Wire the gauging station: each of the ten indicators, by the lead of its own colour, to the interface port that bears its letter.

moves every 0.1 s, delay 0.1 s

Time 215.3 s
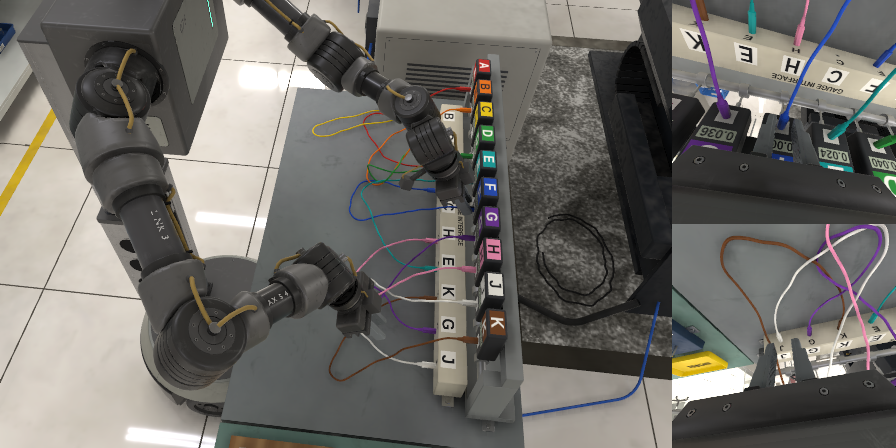C553 R525759381550586494511500599021e458675335 L574749449549587495512500599022e502703513

L497496500
L493490501500500500500
L483486503
L467490505
L456496511
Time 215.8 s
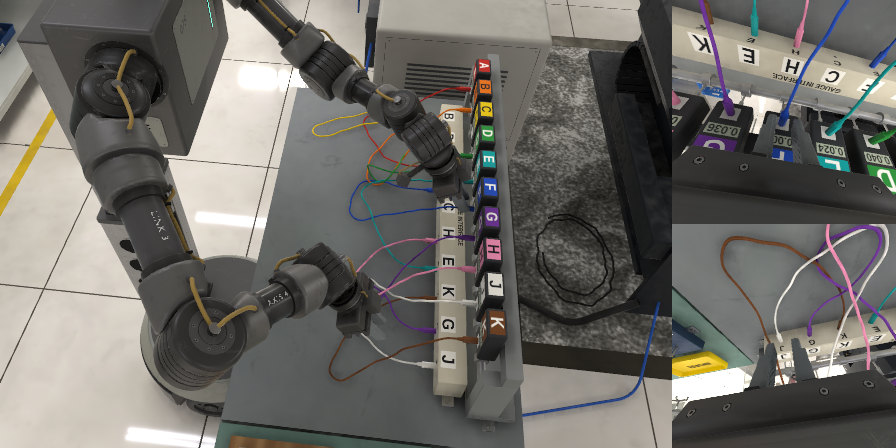C553 R525759381550586494511500599021e458675335 L571746449549587494512500599022e498709513

L452502520500499500500
L460506533500497500500
L474509546500496500500
L488510556500495500500
L495510560500495500500
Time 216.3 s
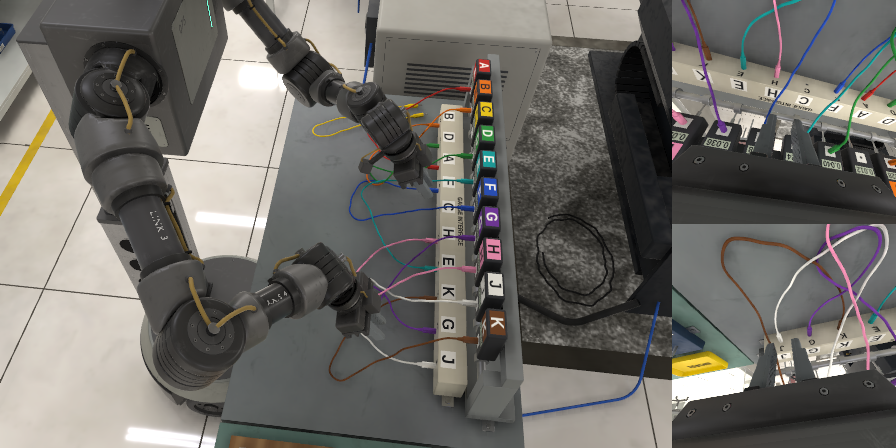C553 R525759381550586494511500599021e458675335 L552746460550587495509500600022e486724525

L497510560501495500500
L496510559501495500500
L496509559501495500500
L496509560500494500500
L497509559500494500500
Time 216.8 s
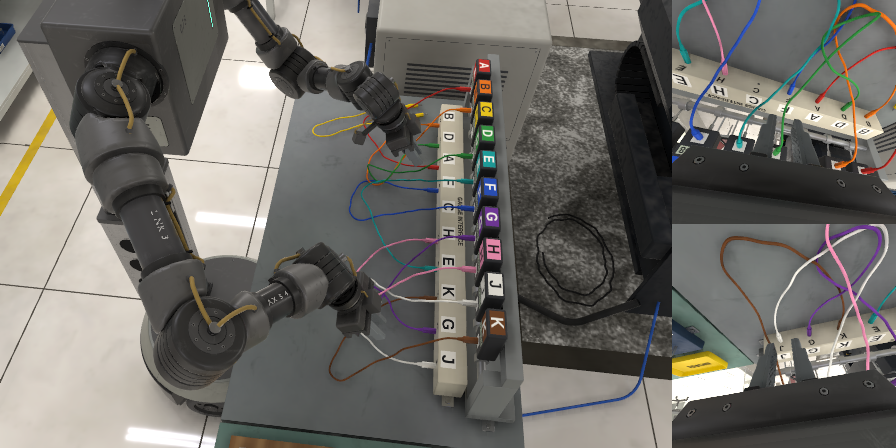C553 R525759381550586494511500599021e458675335 L550751489550587499501500600022e476733543

L497510559500495500500
L497509559501495500500
L496509559501495500500
L496509559501494500500
L496509559500494500500
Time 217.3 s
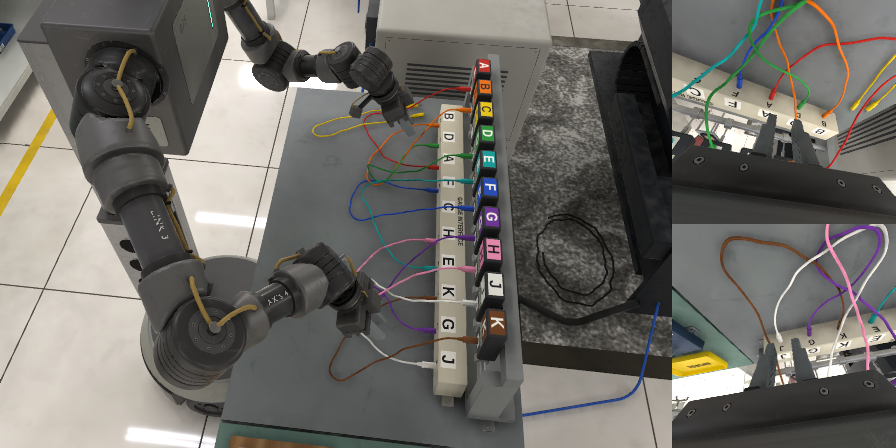C553 R525759381550586494511500599021e458675335 L549755517549587504493500600022e464739555

L497509559500495500500
L497509559500495500500
L497509556501495499500
L497508554501495499500
L497507546501496500500
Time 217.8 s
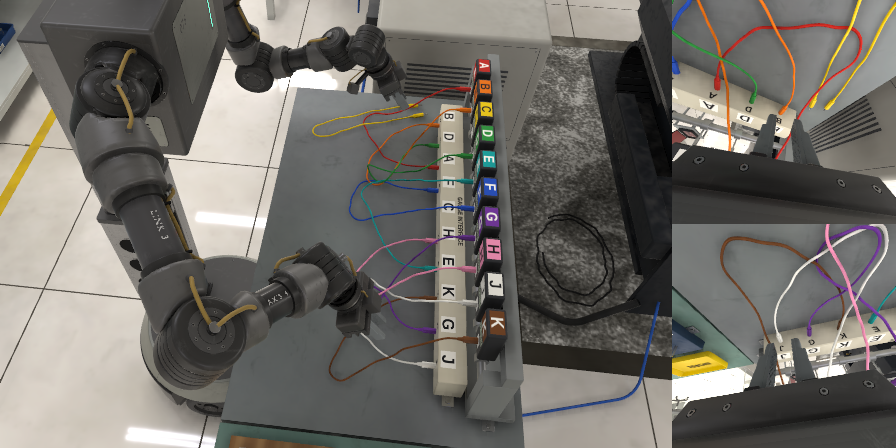C553 R525759381550586494511500599021e458675335 L547759545549587508484500599022e451742557

L497505534500497500500
L499503520500498500500
L500501510
L500500505
hold
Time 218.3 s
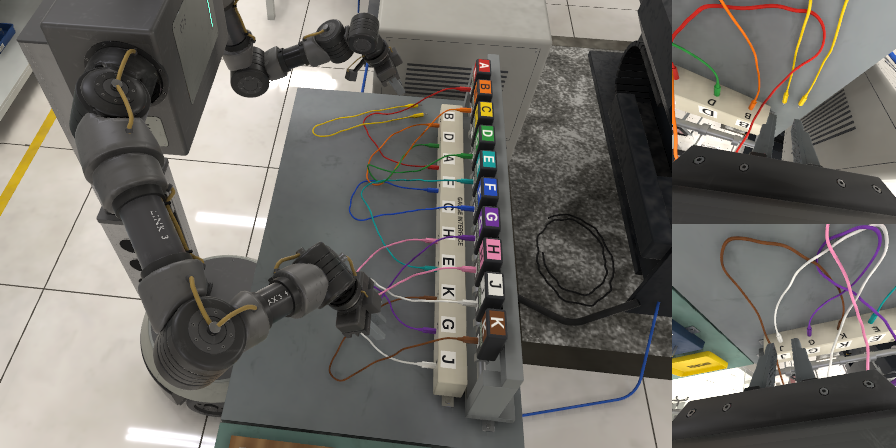C553 R525759381550586494511500599021e458675335 L546762560549587510480500598022e447743554

hold
hold
L504507501500499500500
L509515502
L515525504500498500500
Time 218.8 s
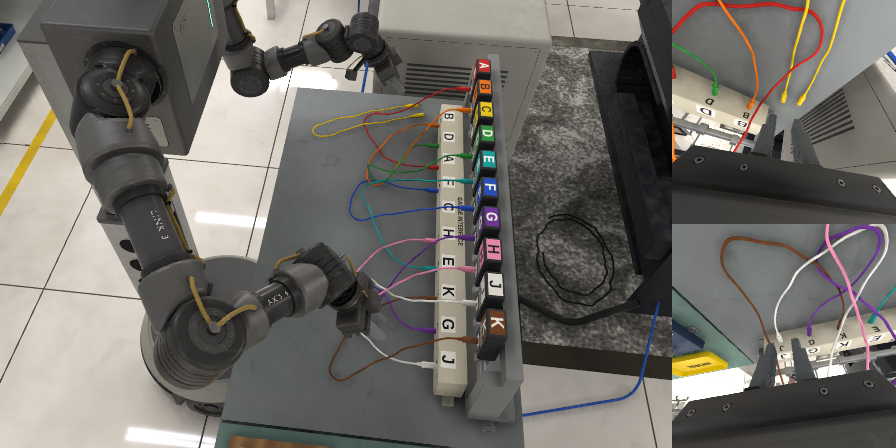C553 R525759381550586494511500599021e458675335 L546762560549587510480500598022e447743555

L519532505
L521538506
L521539505500499500500
L520536504
L518531503500499499500
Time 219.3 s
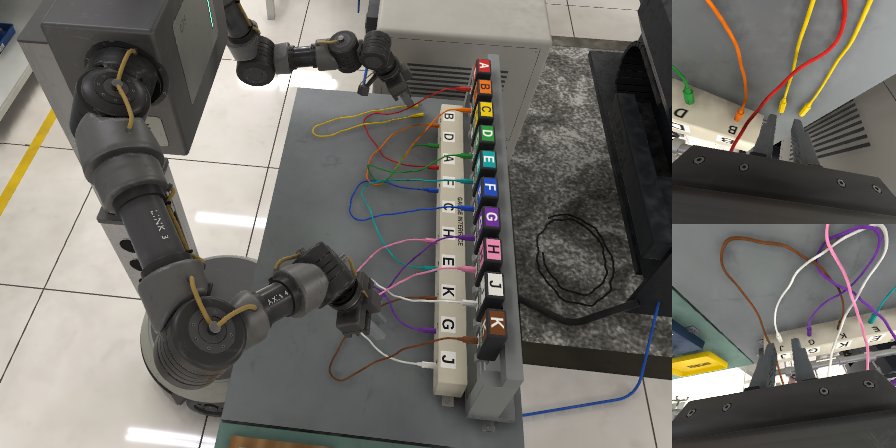C553 R525759381550586494511500599021e458675335 L555778563548587512477500597022e452741563

L514525503
L510518502
L506510501500500500500
L502504500
hold
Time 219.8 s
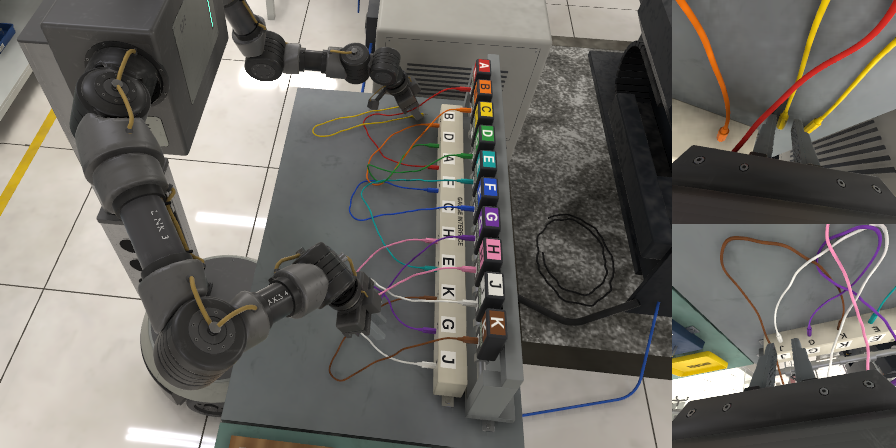C553 R525759381550586494511500599021e458675335 L561789564549586512476500597022e457739565

L499500500500500500478
hold
hold
hold
hold
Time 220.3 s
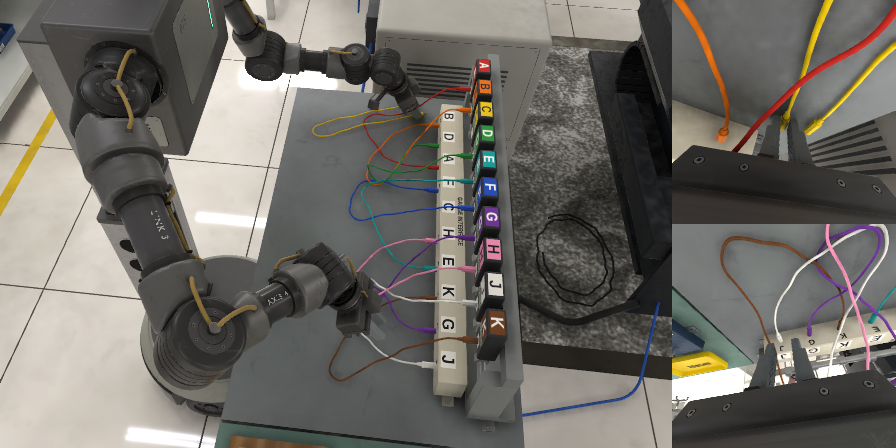C553 R525759381550586494511500599021e458675335 L561789564549586512476500597011e457739565

hold
L496492499
L491483498
L483469496
L477461494
L474454494
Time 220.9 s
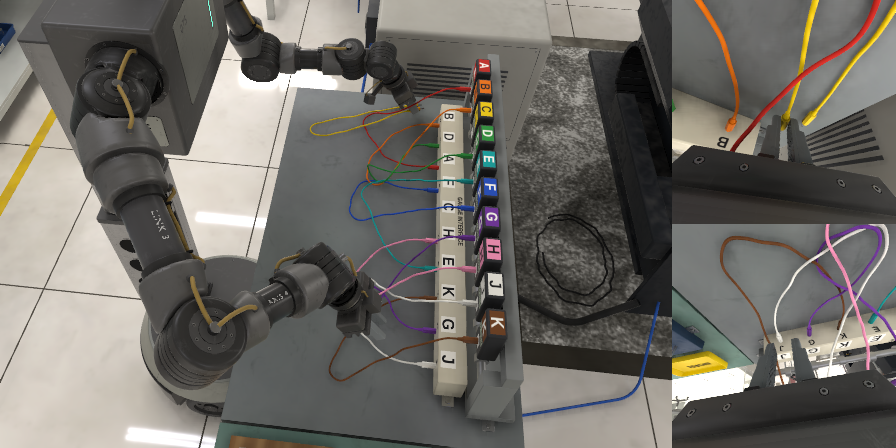C553 R525759381550586494511500599021e458675335 L557781563549586512476500597011e454740565

L473453493
L473453490
L475457483500502501500
L481468468500505500500
L487481452500509500500
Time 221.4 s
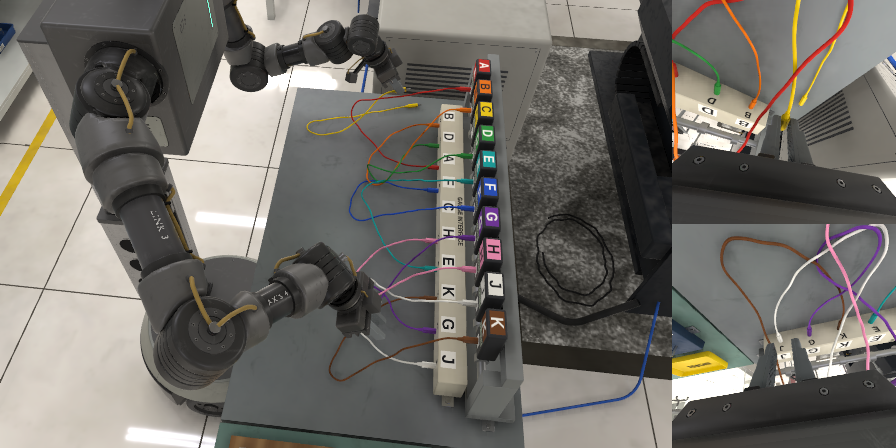C553 R525759381550586494511500599021e458675335 L545760558549586511478500598011e447743559

L491493441500511500500
L494497439500512501500
L495499438500512501500
L496499437499512500500
L495499436499512500500
